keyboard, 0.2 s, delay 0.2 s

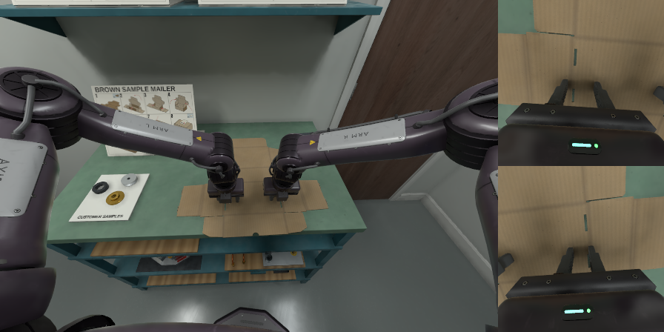R 102 560 379, -1 97 22, 100 0 4, 28. L -73 560 369, -1 98 21, 100 0 5, 50. Base. Head 6 46. Camera 576, 0 72 69, 100 0 0

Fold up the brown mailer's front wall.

R> s21 L> a1 s19 e1
